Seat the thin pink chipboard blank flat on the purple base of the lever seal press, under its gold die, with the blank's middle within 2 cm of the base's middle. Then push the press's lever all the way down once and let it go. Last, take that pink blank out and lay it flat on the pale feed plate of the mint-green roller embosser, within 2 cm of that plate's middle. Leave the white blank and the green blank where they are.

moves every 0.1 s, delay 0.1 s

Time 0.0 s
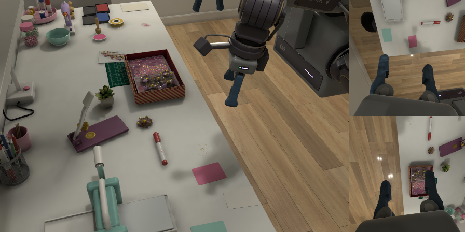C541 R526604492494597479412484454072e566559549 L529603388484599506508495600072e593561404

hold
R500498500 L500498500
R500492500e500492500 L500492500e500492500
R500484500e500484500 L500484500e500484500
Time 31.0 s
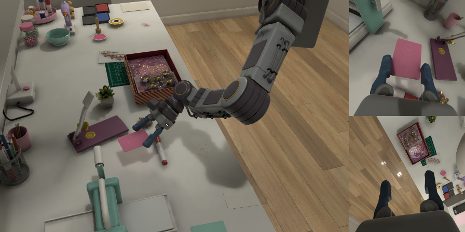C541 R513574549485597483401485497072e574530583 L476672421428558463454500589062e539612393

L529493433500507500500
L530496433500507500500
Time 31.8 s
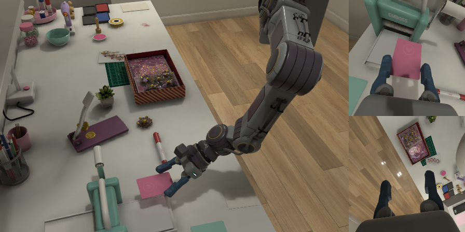C541 R513574549485597483401485497072e574530583 L494671376421557477472500596062e557584381

L492516465501503497500
L481519477501501496500
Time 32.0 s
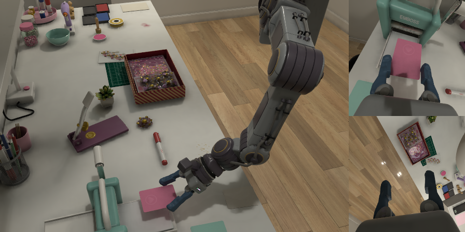C541 R513574549485597483401484497072e574530582 L494674369422559479474500597062e557585381

L478518487501500496500
L480517493500500496500
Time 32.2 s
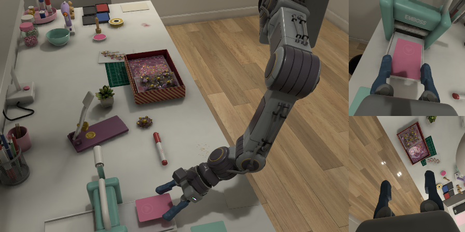C541 R513574549485597483401484497072e574529582 L491677366423560480475500597062e555588382

L484514497501500496500
L488513498501500496500
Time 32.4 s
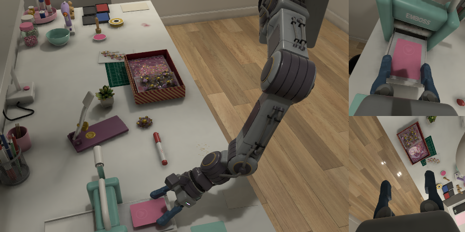C541 R513574549485597483401484497072e574529582 L489679366424561480475500597062e555589382

L492509499
hold
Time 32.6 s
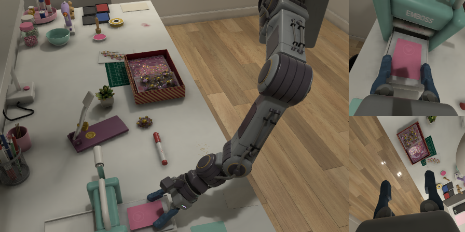C541 R513574549485597483401484497072e574529582 L486681365425564481475499597062e553592382

hold
L500501500
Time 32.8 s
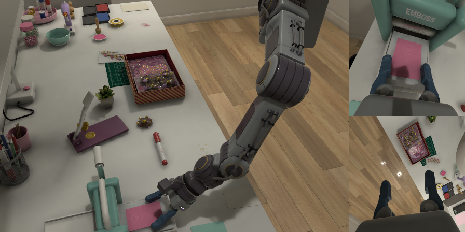C541 R513574549485597483401484497072e574529582 L486681365425564481475500597062e553592382

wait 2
L500500500500500500510
hold
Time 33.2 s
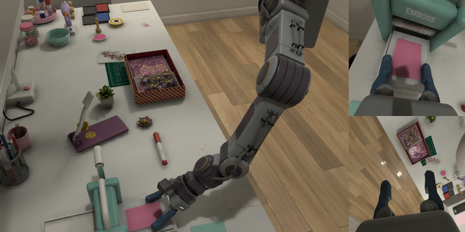C541 R513574549485597483401485497072e574529582 L486682365425564481475500597062e553592382

hold
hold
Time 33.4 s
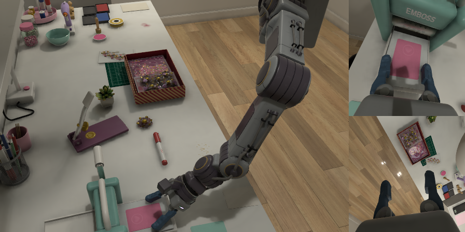C541 R513574549485597483401484497072e574529582 L486682365425564481475500597068e553592382

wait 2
L502496500
L504488501
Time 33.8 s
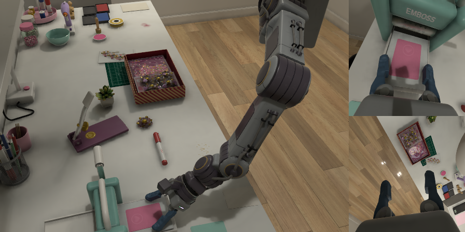C541 R513574549485597483401485497072e574529582 L486682365425564481475500597072e553592382

L508478502
L513471503499500501500
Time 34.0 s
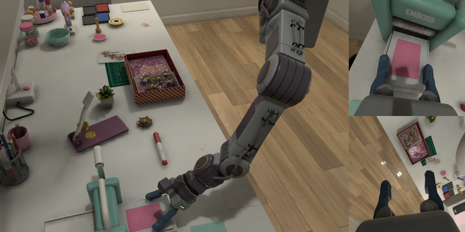C541 R513574549485597483401485497072e574529582 L487680365426564481475500597072e554589382

L520465505499500502500e512465499
L527459507499500503500e512457502
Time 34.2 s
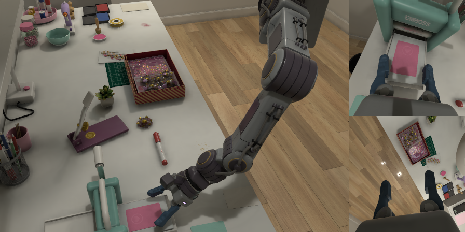C541 R513574549485597483401484497072e574529582 L488676366425564481475500597072e556587382

L529459508499500504500
L525464508
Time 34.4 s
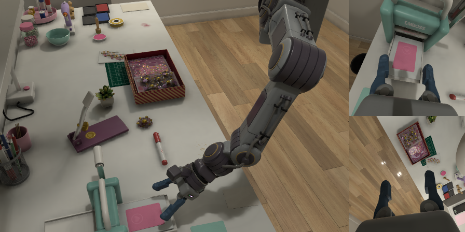C541 R513574549485597483401485497072e574530582 L492670367425563480474500597072e558581382

L518475505500500503500
L510486503
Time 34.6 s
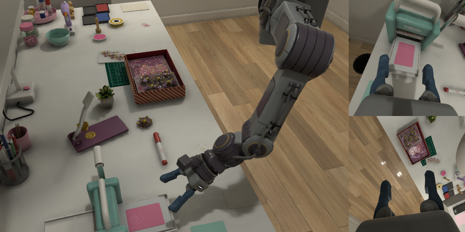C541 R513574549485597483401485498072e574530582 L498663368423561479474501597072e560572383

hold
hold
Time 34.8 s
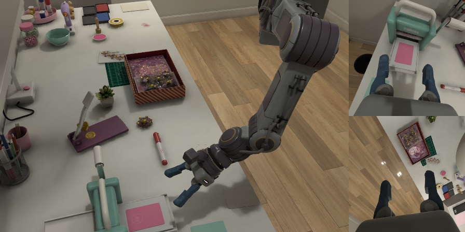C541 R513574549485597483401485498072e574530582 L499661369423560479474500597072e561571383

hold
hold
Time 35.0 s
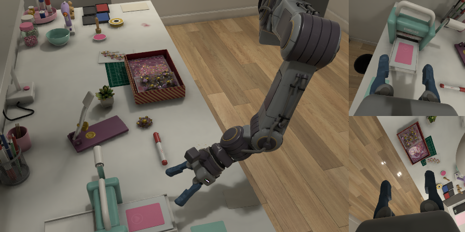C541 R513574549485597483401485497072e574530582 L499660369423560479474500597072e561571383

hold
hold
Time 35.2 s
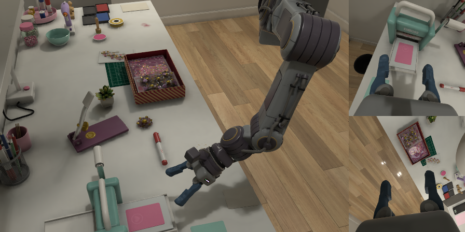C541 R513574549485597483401484497072e574530582 L499660369423560480474500597072e561571383

hold
hold
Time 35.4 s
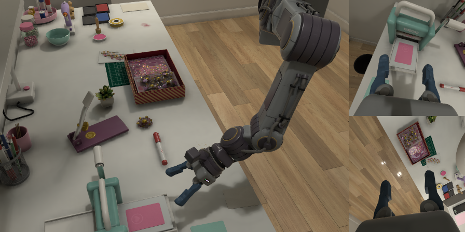C541 R513574549485597483401484497072e574530582 L499660369423560480474500597072e561571383

hold
hold
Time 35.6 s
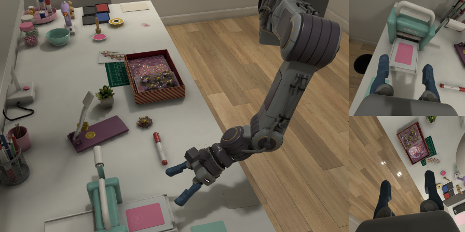C541 R513574549485597483401484497072e574530582 L499660369423560480474500597072e561571383

done
